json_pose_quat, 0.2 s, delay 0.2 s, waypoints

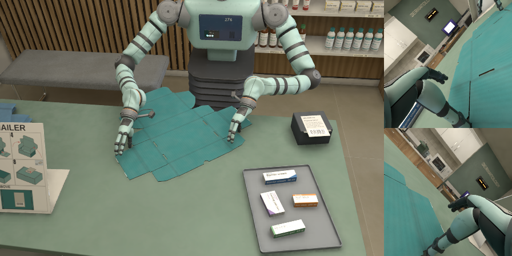R 684 -297 34, 49 -5 -87, 87 -7 49, 81, tips 12 -9 104, 18 89 104, 3 90 105. L 552 101 26, 32 -10 -94, -89 30 -34, 81, tips 13 14 102, 18 -89 104, 3 -90 105. Base. Camera 1565 132 967, -73 -14 -67, -16 99 -4
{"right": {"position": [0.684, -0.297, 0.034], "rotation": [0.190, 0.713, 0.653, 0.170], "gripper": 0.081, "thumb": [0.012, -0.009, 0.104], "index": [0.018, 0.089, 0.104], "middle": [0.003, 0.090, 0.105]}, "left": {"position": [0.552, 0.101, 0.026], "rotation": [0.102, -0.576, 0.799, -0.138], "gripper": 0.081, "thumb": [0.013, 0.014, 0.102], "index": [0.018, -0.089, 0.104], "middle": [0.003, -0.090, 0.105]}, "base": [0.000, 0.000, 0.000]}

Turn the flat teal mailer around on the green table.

{"right": {"position": [0.737, -0.269, 0.034], "rotation": [0.208, 0.699, 0.656, 0.195], "thumb": [0.014, -0.006, 0.104]}, "left": {"position": [0.477, 0.052, 0.020], "rotation": [0.065, -0.506, 0.853, -0.109], "thumb": [0.014, 0.013, 0.102], "middle": [0.003, -0.089, 0.105]}, "base": [0.000, -0.001, 0.000]}
